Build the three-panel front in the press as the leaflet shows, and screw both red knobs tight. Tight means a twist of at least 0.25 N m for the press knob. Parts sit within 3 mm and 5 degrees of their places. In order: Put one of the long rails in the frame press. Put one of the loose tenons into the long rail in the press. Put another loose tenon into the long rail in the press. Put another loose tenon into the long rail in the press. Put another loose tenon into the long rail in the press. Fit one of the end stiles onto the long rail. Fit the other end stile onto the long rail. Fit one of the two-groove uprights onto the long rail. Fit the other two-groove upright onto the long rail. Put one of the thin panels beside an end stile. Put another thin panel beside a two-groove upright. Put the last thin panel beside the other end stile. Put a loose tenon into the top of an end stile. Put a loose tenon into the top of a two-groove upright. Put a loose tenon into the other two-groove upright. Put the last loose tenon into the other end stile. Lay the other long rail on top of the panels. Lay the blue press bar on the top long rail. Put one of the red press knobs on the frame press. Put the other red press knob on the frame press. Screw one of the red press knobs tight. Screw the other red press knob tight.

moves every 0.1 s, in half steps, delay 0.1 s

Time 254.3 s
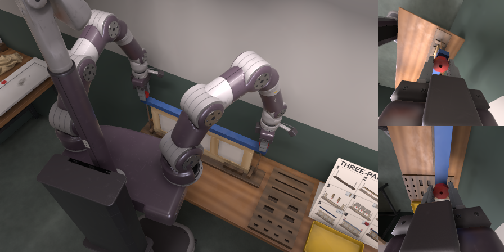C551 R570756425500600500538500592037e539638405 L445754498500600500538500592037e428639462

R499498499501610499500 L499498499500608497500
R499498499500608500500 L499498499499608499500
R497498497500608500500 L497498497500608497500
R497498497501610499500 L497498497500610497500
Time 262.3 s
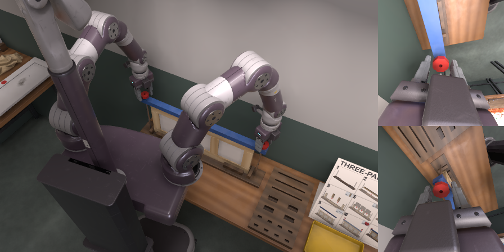C551 R570756426500600500426500432050e539638406 L445754498500600500427500432050e428640462

R496498498500392500500 L496498498500392500500
R497498500500392500500 L496498498500392500500
R499498499500390500500 L499498499500390500500
R499498499500390500500 L499498499500392500500
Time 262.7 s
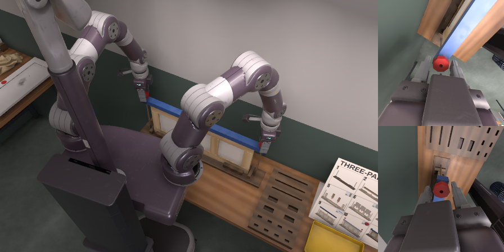C551 R570756425500600500496500400050e539638406 L445754498500600500496500400050e427640462

R499498499499390499500 L499498499500392500500
R499498499499392499500 L497498497499390501500
R496496498500392500500 L497498497499392501500
R496496498500390500500 L497500500500390500500
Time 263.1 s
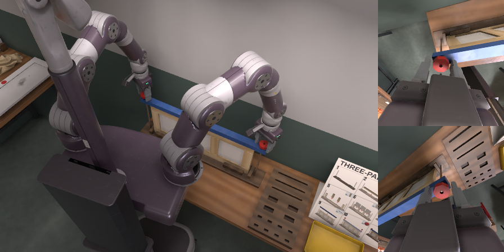C551 R570756425500600500569500428050e539638406 L445754498500600500569500428050e428640462

R499498499499392499500 L497500500500390500500
R499498499499392499500 L499498499500392500500
R497498500499390499500 L499498499500392500500
R496498498500390500500 L499498499500390500500
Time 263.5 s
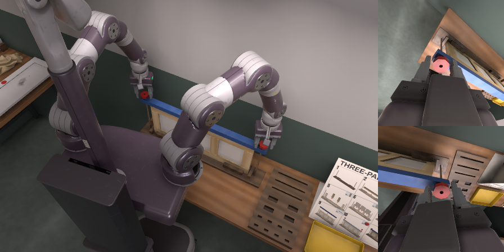C551 R570756425500600500600500500050e539638405 L445754498500600500600500500050e428640462

R497498497500392500500 L496498498500390500500
R499498499499392499500 L496498498500392500500
R499498499499390499500 L499498499500392500500
R497498500500392500500 L499498499500392500500
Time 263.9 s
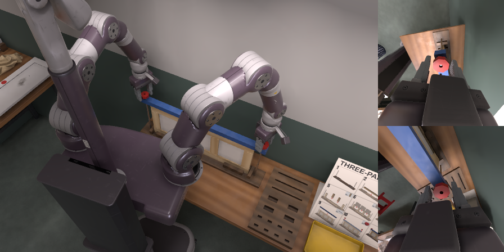C551 R570756425500600500569500572050e539638405 L445754498501600500569500572050e427640462

R499498499500398500500 L499500499500398500500
R497498497500436500500 L497500500500436500500
R497498497500476500500 L497498500500476500500
hold
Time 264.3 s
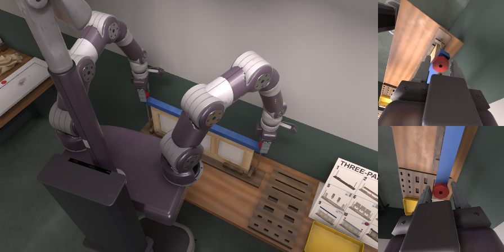C551 R570756425500600500510500600050e539638406 L445754498501600500510500600050e427640462

R497496500500500500460 L497498497500500500460
R497496500500502500460 L497498497500500500460
R500498500501502499462 L499498499500502500462
hold
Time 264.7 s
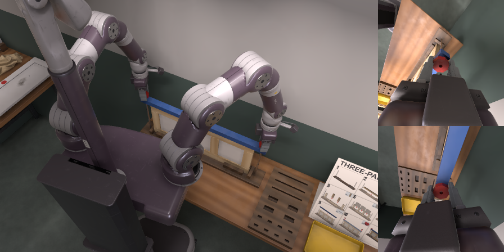C551 R570756425500600500508500600037e539638405 L445754498501600500507500600037e427640462

L499498499500500500500
hold
hold
R499498501501544499500 L499498499500544500500
R499498501501588499500 L499500499500590500500
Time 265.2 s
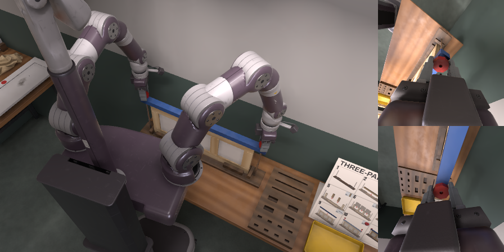C551 R570756425500600500511500599037e539638405 L445754498501600500511500599037e427640462

R499498499501608499500 L499500499500608500500
R499498499500610500500 L499500499501608499500
R499498499500610500500 L499500499500608497500
R499498499501608499500 L497500497499608499500
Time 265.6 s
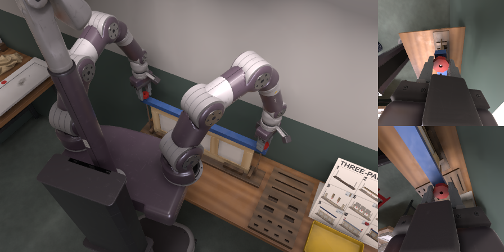C551 R570756425500600500578500563037e539638406 L445754498500600501578499563037e428640462

R497498497503610500500 L497498497500610500500
R497498497503610500500 L497498497501610499500
R496498498500608500500 L497498497501608499500
R496498498500608500500 L497498497500610500500
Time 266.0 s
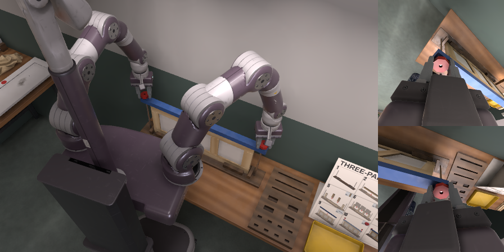C551 R570756426501600500599499487037e539638405 L445754498500600501599500487037e427640462

R496498498501608501500 L496500498499610499500
R495498497501608501500 L496500498499608499500
R495498497501610501500 L496498498500608500500
R494498500500610500500 L496498498500608500500
